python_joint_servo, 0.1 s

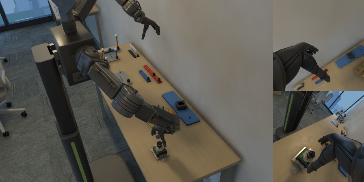R joints 60 84 -107 93 132 -51 -119, 292 -404 107, -1 0 -100, -11 99 0, 81, tips 12 -11 103, 20 88 104, 5 87 105, -8 34 55, -18 33 50. L joints 135 16 -114 110 90 -67 93, 474 -16 482, 0 0 -100, -100 0 0, 81, tips 13 10 103, 18 -89 104, 3 -90 105, -11 -90 102, -24 -88 86. Torso joints 877. Base. Camera -116 -1227 1079, 29 76 -58, 90 -42 -9
right.servo_j([1.039, 1.470, -1.865, 1.629, 2.307, -0.894, -2.073])
right.gripper.move(0.081)
right.move_thumb(0.012, -0.011, 0.103)
right.move_index(0.020, 0.088, 0.104)
right.move_middle(0.005, 0.087, 0.105)
right.move_ring(-0.008, 0.034, 0.055)
right.move_little(-0.018, 0.033, 0.050)
left.servo_j([2.354, 0.274, -1.992, 1.922, 1.566, -1.166, 1.620])
left.gripper.move(0.081)
left.move_thumb(0.013, 0.010, 0.103)
left.move_index(0.018, -0.089, 0.104)
left.move_middle(0.003, -0.090, 0.105)
left.move_ring(-0.011, -0.090, 0.102)
left.move_little(-0.024, -0.088, 0.086)
torso.move(0.877)
base.move(0.000, 0.000, 0.000)

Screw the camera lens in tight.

right.servo_j([1.016, 1.440, -1.871, 1.595, 2.331, -0.876, -2.103])
right.gripper.move(0.063)
right.move_thumb(0.012, 0.002, 0.104)
right.move_index(0.020, 0.074, 0.105)
right.move_middle(0.005, 0.075, 0.105)
right.move_ring(-0.008, 0.033, 0.055)
right.move_little(-0.017, 0.033, 0.049)
